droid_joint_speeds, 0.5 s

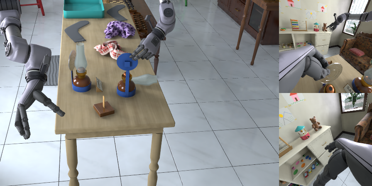R joints -6 -1 95 154 40 -75, 521 -188 266, 70 36 -62, 32 -93 -17, 96, tips 15 -12 123, 26 105 124, 5 106 125, -16 106 122, -40 102 103. L joints -46 41 99 113 -48 -59, 97 280 214, -28 -62 -73, -89 45 -4, 0, tips 15 -38 124, 21 -52 125, 5 -50 125, -12 -42 57, -28 -40 51. Torso joints 760. Base. Camera 1334 -275 889, -76 37 -54, 40 91 6

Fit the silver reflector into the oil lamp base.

[0.00, 0.00, 0.00, 0.00, 0.00, 0.00, 0.00, 0.000, 0.000, 0.000, 0.000, 0.000, 0.000, 0.000, 0.000, 0.000, 0.000, 0.000, 0.000, 0.000, 0.000, 0.000, 0.02, 0.00, -0.02, 0.01, 0.00, 0.00, 1.00, 0.000, 0.000, 0.000, 0.000, 0.000, 0.000, 0.000, 0.000, 0.000, 0.000, 0.000, 0.000, 0.000, 0.000, 0.000, 0.000, 0.000, 0.000, 0.000]
